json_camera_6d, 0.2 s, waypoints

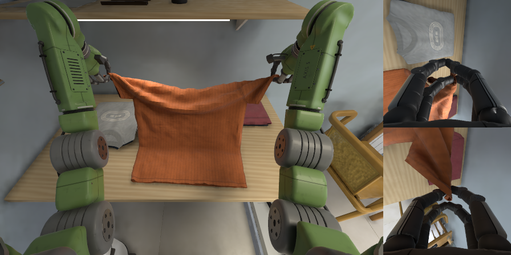R 337 -195 624, 9 21 97, -4 -98 21, 0, tips 18 -4 147, 18 11 148, -18 4 146, -18 -5 146. L -340 -190 619, -9 21 97, 2 -98 22, 0, tips 18 1 146, 18 -7 148, -18 8 141, -18 23 144. Base. Head 0 46. Camera 633, 0 -69 -72
{"right": {"position": [0.337, -0.195, 0.624], "rotation": [-0.996, 0.053, 0.076, -0.036, -0.976, 0.214], "gripper": 0.000, "thumb": [0.018, -0.004, 0.147], "index": [0.018, 0.011, 0.148], "middle": [-0.018, 0.004, 0.146], "ring": [-0.018, -0.005, 0.146]}, "left": {"position": [-0.340, -0.190, 0.619], "rotation": [-0.996, -0.039, -0.086, 0.019, -0.976, 0.215], "gripper": 0.000, "thumb": [0.018, 0.001, 0.146], "index": [0.018, -0.007, 0.148], "middle": [-0.018, 0.008, 0.141], "ring": [-0.018, 0.023, 0.144]}, "base": [0.000, 0.000, 0.000], "head": [-0.001, 0.800]}

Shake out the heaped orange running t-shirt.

{"right": {"position": [0.340, -0.197, 0.639], "rotation": [-0.996, 0.054, 0.076, -0.035, -0.974, 0.223], "gripper": 0.000, "thumb": [0.019, 0.033, 0.120], "index": [0.018, -0.040, 0.105], "middle": [-0.018, -0.041, 0.107], "ring": [-0.018, 0.040, 0.107]}, "left": {"position": [-0.340, -0.192, 0.635], "rotation": [-0.995, -0.040, -0.087, 0.019, -0.974, 0.224], "gripper": 0.000, "thumb": [0.018, -0.033, 0.120], "index": [0.018, 0.042, 0.105], "middle": [-0.018, 0.041, 0.110], "ring": [-0.018, -0.017, 0.122]}, "base": [0.000, 0.000, 0.000], "head": [-0.001, 0.799]}
